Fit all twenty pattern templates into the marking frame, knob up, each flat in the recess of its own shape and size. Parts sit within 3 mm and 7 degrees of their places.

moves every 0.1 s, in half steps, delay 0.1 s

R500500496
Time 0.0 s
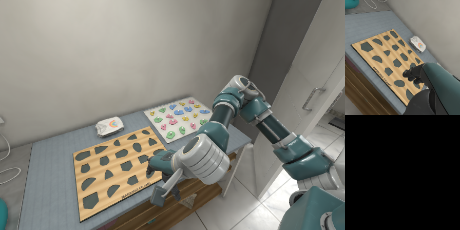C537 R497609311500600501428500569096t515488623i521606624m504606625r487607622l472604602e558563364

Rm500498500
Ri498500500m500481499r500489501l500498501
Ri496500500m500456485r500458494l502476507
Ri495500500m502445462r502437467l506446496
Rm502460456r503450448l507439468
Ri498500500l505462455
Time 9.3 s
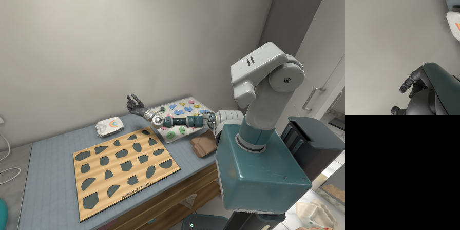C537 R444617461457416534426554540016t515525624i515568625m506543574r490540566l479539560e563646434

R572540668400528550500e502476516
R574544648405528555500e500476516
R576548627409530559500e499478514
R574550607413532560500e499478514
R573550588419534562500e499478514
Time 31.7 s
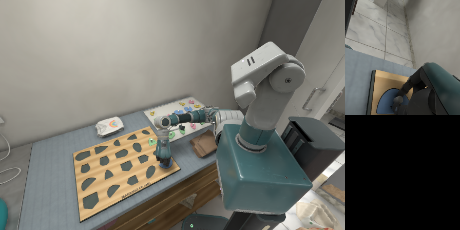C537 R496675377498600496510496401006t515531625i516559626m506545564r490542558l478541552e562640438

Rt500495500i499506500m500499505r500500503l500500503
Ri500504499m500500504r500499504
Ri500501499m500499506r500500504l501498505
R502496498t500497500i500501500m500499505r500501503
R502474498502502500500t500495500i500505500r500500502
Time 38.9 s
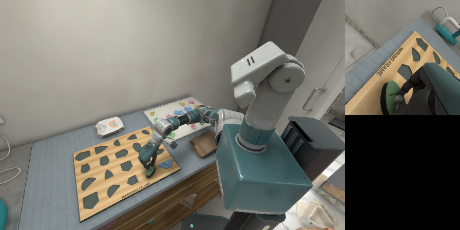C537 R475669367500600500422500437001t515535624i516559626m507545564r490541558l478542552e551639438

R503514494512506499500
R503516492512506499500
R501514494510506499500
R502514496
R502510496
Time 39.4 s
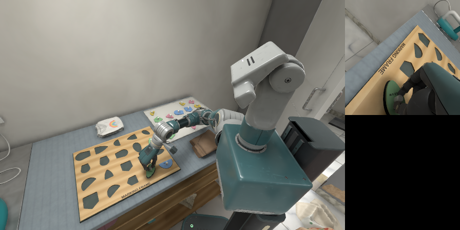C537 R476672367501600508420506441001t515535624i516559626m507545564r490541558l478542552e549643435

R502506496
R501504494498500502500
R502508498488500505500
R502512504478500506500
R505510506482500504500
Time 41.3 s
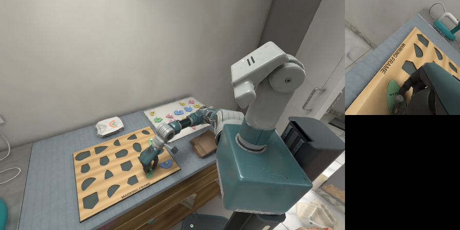C537 R476675367499600497419497441011t515528624i515565626m507545564r490541558l478542552e556640438

R500474498500502500500t500493500i500505500m500501504r500498503
R498452502502508500500t500496500i500503500m500501504r500499505l501497503
R496448526502520500500t500499500m499499507r500500504l501498503
R495458555502532500500i500499500m500498505r500501503l500499505
R494474581502540498500m500499504r500501503e539446528
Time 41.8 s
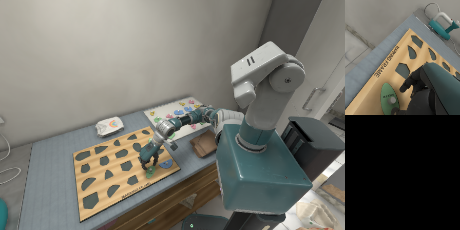C537 R475666372499600498413498452018t515524624i515570626m506544572r490540563l479539556e556635441

R493484591504542498500t500501500m500500502r500500502
R491490595504542500500r500500502l501500502
R489490595504540500500
R491492593502540500500m500500501e539472506
R491492593502540500500e538500496
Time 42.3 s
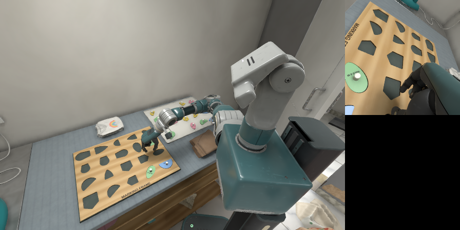C537 R473663394500600499402500482016t515525624i515569626m506543573r490540566l479539560e566622445

R493492595502542500500
R491490595502542500500
R493492595502540500500
R493492595502540500500
R491492595502540500500
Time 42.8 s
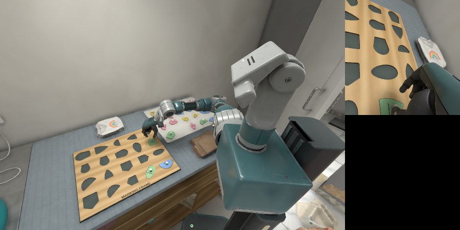C537 R470661422500600500402500522016t515525624i515569626m507543574r490540566l479539560e572626443

R491494593502542500500
R491500593502542500500
R491504593502540500500e492498503
R491506593502540500500e489488507
R491506593502540502500e485486507
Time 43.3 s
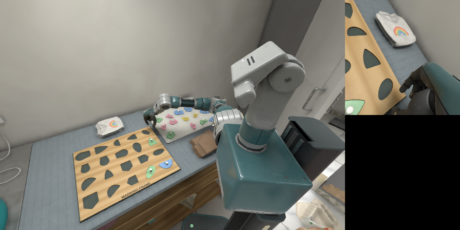C537 R467662446500600500417501555016t515525624i515569626m507543574r490540566l479539560e570625444

R493506593502540502500
R493504593502540500500
R491504593502542500500
R491506593502542500500
R493506593502540500500
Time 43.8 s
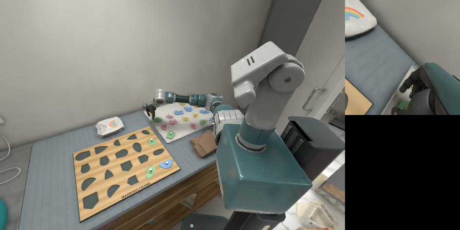C537 R464664471500600500442500581016t515525624i515569626m507543574r490540566l479539560e562622446

R493506593502540500500
R492508589500540502500
R492512583500538500500
R494516565502530500500
R496518543502522500500
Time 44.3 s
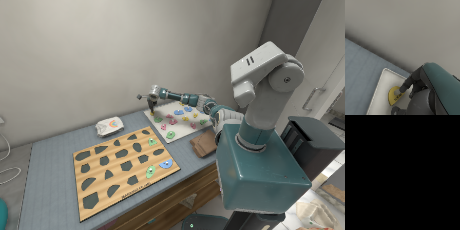C537 R462666493500600499470501595016t515525624i515569626m507543574r490540566l479539560e549626444

R500512518502512500500
hold
R502498498
hold
R502500498t500502500i500496500
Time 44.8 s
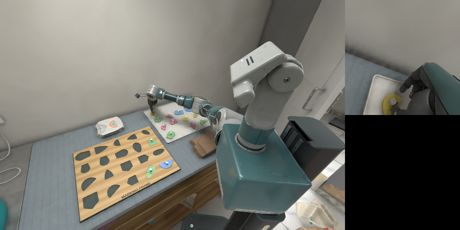C537 R461668497500600500477500597016t515525624i515569626m507543574r490540566l479539560e546628443

R502506500i500496499
R504514502t501507499i501492498m500500498r500500498l500500498
R504520504502500502500t500499500i500499500m499500500r500499500l500501500
R504522502t500502500i500497500m500500499r500500499l500500499
R504522500t500499501i500502501m500500501r500500501l500500501
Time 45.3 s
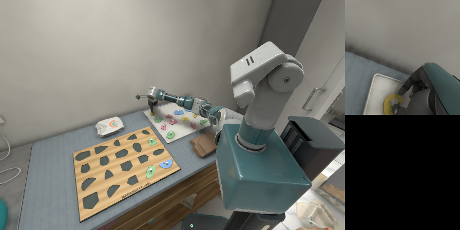C537 R462672498499600500477499597011t515528624i515564625m506543573r490540565l479539559e546629442

R502520498t500503500i500498500
R502514498t500501500
R502508498t500505500i500495500
hold
R502500498t499504500i500495500
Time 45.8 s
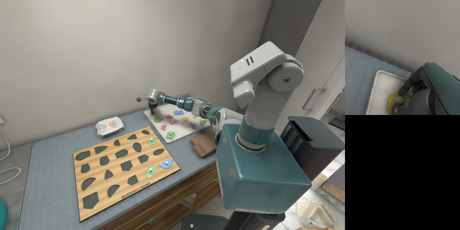C537 R462676498499600501477499597005t515532624i516560625m506543574r490540566l479539560e546631442

Rt499500500i501495500
Rt500499500i501495500
Rt501505499i501497499l500500499
Rt501510497i501495497m500500497r500500497l500500497
R502496496l501500497
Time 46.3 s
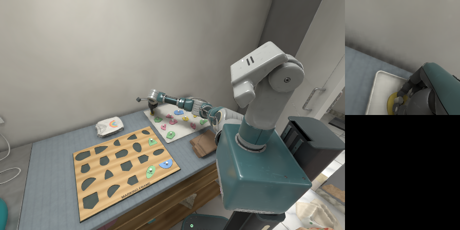C537 R462676498499600501477499597002t515534624i516557625m506543572r490540564l478539558e546631442

R502474498t501509498i501493498m500500497r500500497
R499450494500498500500m500500497r500500497l501501497
R485440469500490500500t500505499i500494499m500500497
R470448439498484498500t500504499i500495499m500500497r500501498
R456464414498480498500l500501499
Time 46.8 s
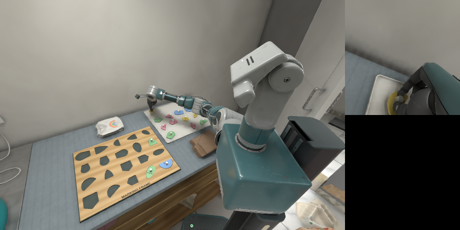C537 R459666492500600500471500596002t515534624i516558626m507544568r490540561l479540555e546628443

R449476402500480500500
R446486397500478500500t501505499i501495498
R446486397498478500500e466516485
R446486397498480500500e460514484
R446488397498480500500
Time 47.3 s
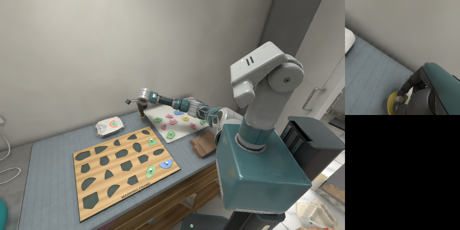C537 R443662464500600500453500588002t515534625i516558625m507544567r490541560l479541554e538632439

R446494397500480500500
R448500396500478500500
R448506396500480500500
R448510396498480500500
R446510399498480500500
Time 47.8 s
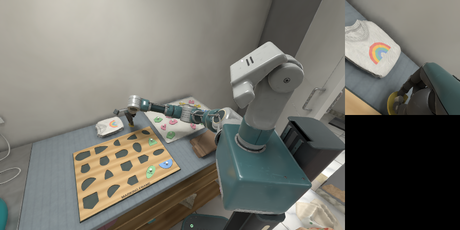C537 R431663441501600500439501579002t515534625i516558625m507544567r490541560l479541554e526638431

R448510398500478502500
R448512400500480502500
R453516404500482500500
R463518425500484500500
R475520448500488500500e480506480
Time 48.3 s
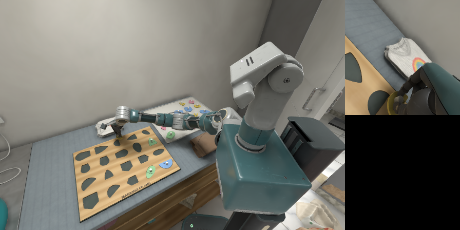C537 R418666417501600500426500568002t515534625i516558625m507544567r490541560l479541554e514643421

R490512475
R497504490
hold
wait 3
R504498500
hold
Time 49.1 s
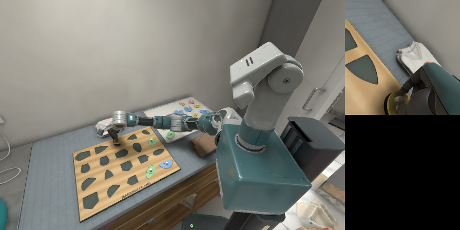C537 R416668414500600500425501566002t515534625i516558625m507544567r490541560l479541554e513643420

hold
hold
R502504502490498503500
R500512504482498504500
R501518508480498502500
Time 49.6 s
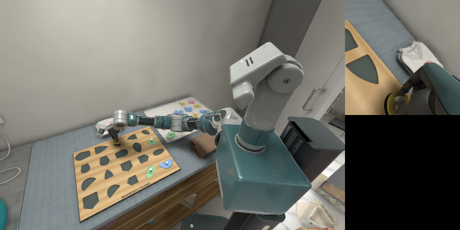C537 R416670415499600492424505565002t515534625i516558625m507544567r490541560l479541554e514644420

R500518504482498502500
R500514502
R502508498
R502504500
R502502502504500502500
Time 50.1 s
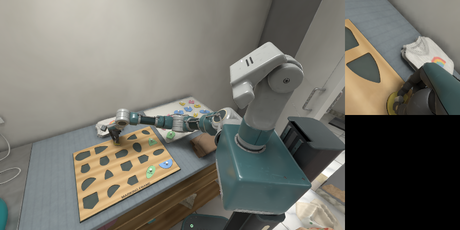C537 R416673415499599486424508564002t515534625i516558625m507544567r490541560l479541554e516645421

R502506498520500500500
R501508490532500501500
R501506486526500500500
R501500494512500501500
hold
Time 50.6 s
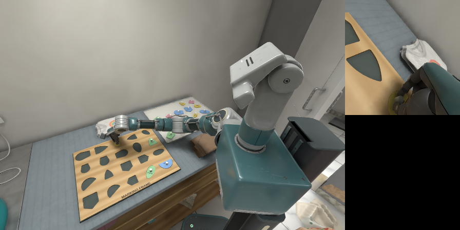C537 R416675415498600503424497564002t515534625i516558625m507544567r490541560l479541554e515645419

hold
Rt501504499i500497499m500500501l500500501
Rt500501500i500499500m500500501l500500501
Rt500499500i500501500m500500499l500500499
Rt500499500i500501500m500500499l500500499
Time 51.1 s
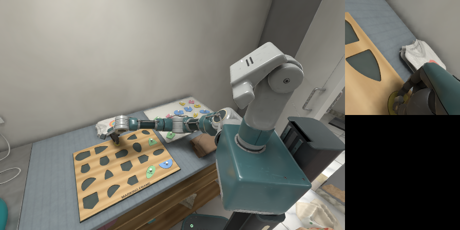C537 R416675415498600503424497564003t515533625i516559626m507544568r490541560l479541554e515645419

Rt500498500i500502500
Rt500497500i500502500
Rt500496500i499504500
Rt500498500i499504500m500500502r500500502l500500502
Rm500499504r500499503l500500503
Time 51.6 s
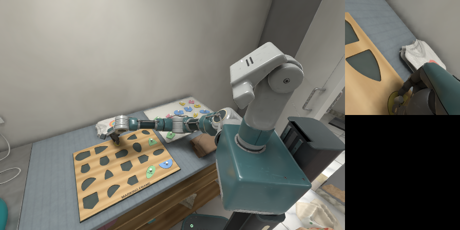C537 R416675415498600502424497564009t515529625i515563626m507544568r490541561l478541554e515645419

hold
R502496498t500499500i500502500m500499503r500499503
R502476498500502498500t500496500i500505500m500500502l500500502
R506454501498506498500m500500502r500500502
R534448519498514500500m500501502l501498502
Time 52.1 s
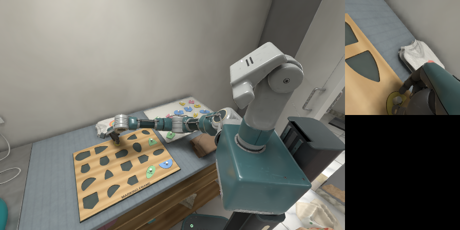C537 R416670415499600502425498566014t515526625i515568626m507543573r490540565l478541558e514644420

R568460538498524500500
R589474554498530498500l500499501
R596484557498530498500e567490546
R598490557500528498500e573486547
R600490557500528498500e577482545
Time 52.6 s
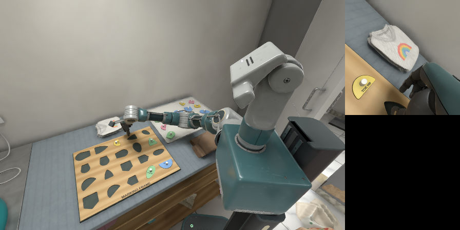C537 R439664429499600500444499583016t515525625i515569626m507543574r490540566l478539559e529642430

R600490557500530498500
R600488559500530498500
R600490559500528500500
R600490559500528500500
R600490557502530498500
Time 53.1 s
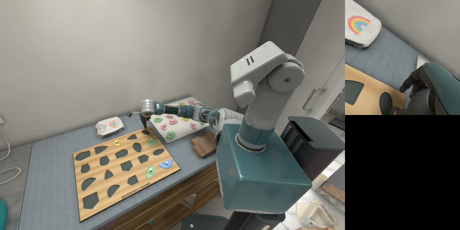C537 R462662443499600499464500593016t515525625i515569626m507543574r490540566l478539559e550636440

R598488557502530498500
R598490557500528498500
R598494557500528500500
R600500557500528498500
R602506557502530498500
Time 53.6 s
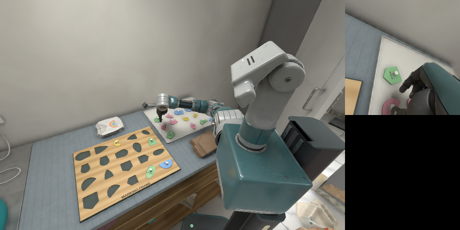C537 R489661459500600499491501600016t515525625i515569626m507543574r490540566l478539559e571633440

R602508557502530498500
R602508557502530498500
R602508557500530498500
R602510557500528498500e555520467
R600510557502528500500e551514469
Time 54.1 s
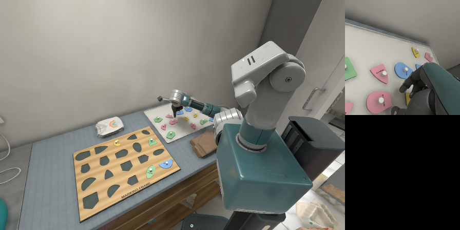C537 R512663473500600499514501599016t515525625i515569626m507543574r490540566l478539559e587641431

R600508557502530500500e546512472
R600506555500530498500
R600506555500528498500
R595506553502528498500
R589510550502526500500e525500484
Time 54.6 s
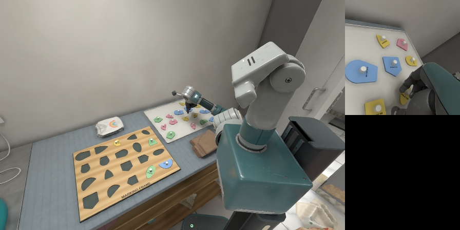C537 R540665489500600499541501591016t515525625i515569626m507543574r490540566l478539559e596643424

R570516540502522500500
R549518528502516498500
R523512512
hold
R500500498
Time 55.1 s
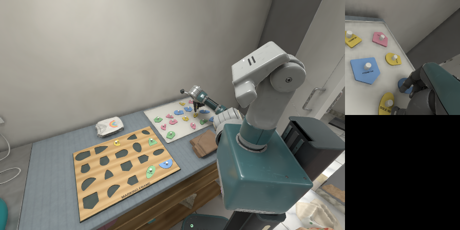C537 R549668495500600500549500587016t515525625i515569626m507543574r490540566l478539559e599644422

R498500498500500500500
hold
R498500498t500503500i500496500
R498506498t500506499i500495499l501500500
R496516498t500503500i500497500
R496524498i500499500
R498528498t500499500
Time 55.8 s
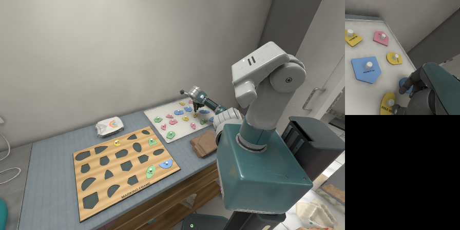C537 R548671495500600500549500587010t515529625i515565626m507543574r490540566l479539559e599645422

R500526496
R500524496t500503500i500497500
R500518498t500505500i500494500
R500512498t500505500
Rt500505500i501494500
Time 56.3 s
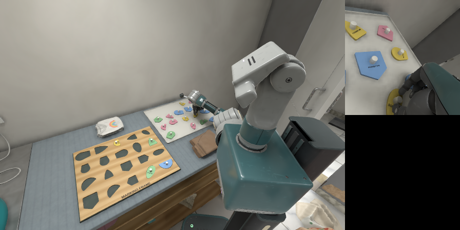C537 R548676495500600500549500587005t515532625i515561626m507543574r490540566l479539559e599646420

Rt500505500i501494500
Rt500500499
Rt500504498i501495498
Rt500508497i501492496m500500497r500500497l500500498
Ri501494497
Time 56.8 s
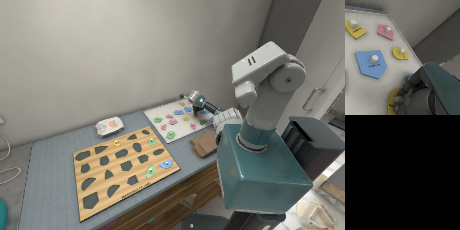C537 R548677495500600500549500587002t515533624i516557626m507543574r490540566l479539559e599647420

Rt501509498m500500497r500500497l501500497
Ri501493498m500500497r500500497
R498500498m500500497r500500497l500500498
Rm500500497r500500497l500500498
hold
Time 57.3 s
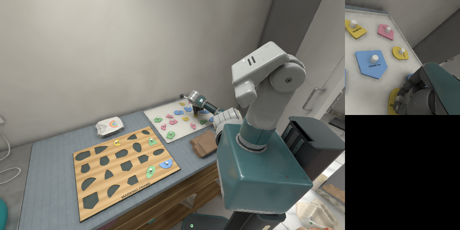C537 R548677495500600500549500587001t515535624i516558625m507544569r491540561l479539555e599647420

Rm500500497r499501498l500501498
hold
hold
R498476498t502508498m500501498r500501499l500501499
R494452497500498502500e501484514
R479436486500486502500
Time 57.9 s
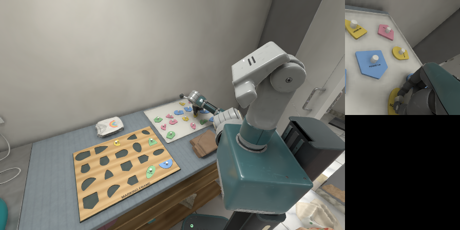C537 R547674495500600500549500587001t515535624i516558626m507544565r490541558l478541553e599645421

R459436474500472500500r500502499
R436446460500464500500
R419460451500462500500
R411470446500462500500e482486522
R409472446500462500500e478482526
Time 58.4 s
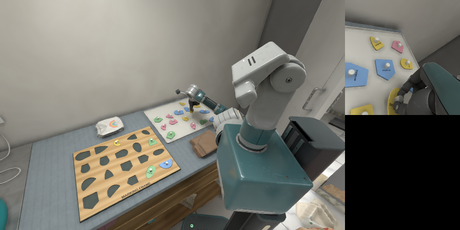C537 R531660485500600500522500598002t515535624i516558626m507545564r490543557l478541552e596642425

R409476446500462500500e474484527
R408480444498462502500e468484527
R408482444498460502500
R408484444500460500500
R408490444500462500500
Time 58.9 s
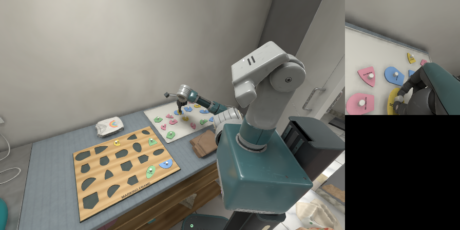C537 R508655471500600501487499599002t515535624i516558626m507545564r490543557l478541552e588637433

R408498444500462502500e461474530
R409506446498462502500e463470530
R411512446498460500500e459466530
R410516444500460500500e456464528
R410520444500462502500e452456529
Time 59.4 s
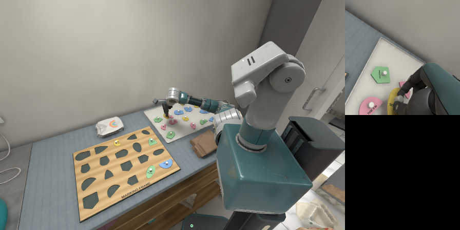C537 R487657458501600500457500591002t515535624i516558626m507545564r490543557l478541552e577628441

R408522444500462502500
R411526446498462502500
R423526453500466502500
R438526464500472502500e457470512
R449526469498476502500e463528495
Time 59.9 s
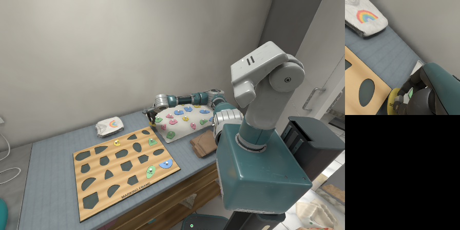C537 R466663446501600501431500573002t515535624i516558626m507545564r490543557l478541552e563613448

R453526470498478502500e471558487
R464524475498482502500
R480512484500490502500
hold
hold
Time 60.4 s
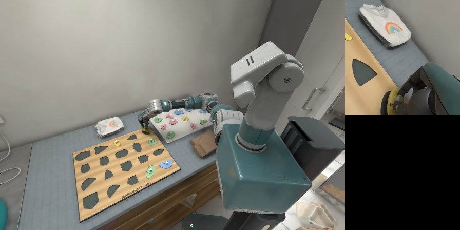C537 R457668440500600500422500562002t515535624i516558626m507545564r490543557l478541552e558623445

hold
hold
R500500498500500502500
R504508498505498508500
R506516495509496515500
R508520495510496517500
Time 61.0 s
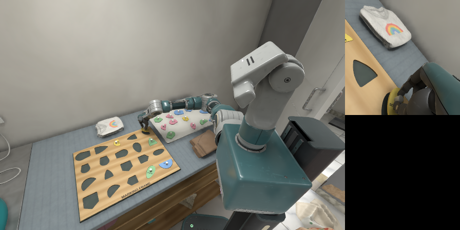C537 R457670440495600503421494561002t515535624i516558626m507545564r490543557l478541552e560622446

R505518493509498515500
R504514496
R504510496
R504504496
R506504495498500496500
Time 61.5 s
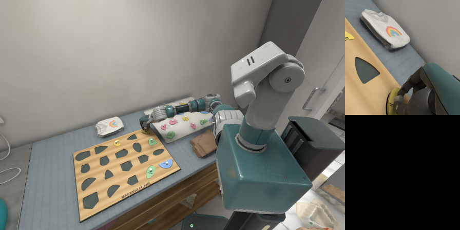C537 R458674440488599507421486560002t515535624i516558626m507545564r490543557l478541552e563623445

R502506498493500485500
R496510502486500475500
R494506501488498481500
R498502498
hold
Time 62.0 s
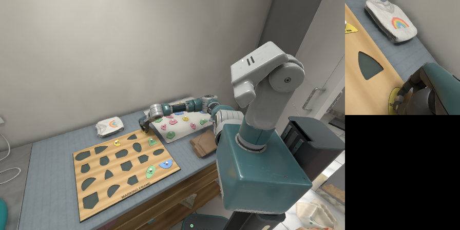C537 R457675440500600500420500560002t515535624i516558626m507545564r490543557l478541552e559625445

hold
hold
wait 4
Rt501504499i501496499
Rt501500500i500499500
Rt500499500i500501500
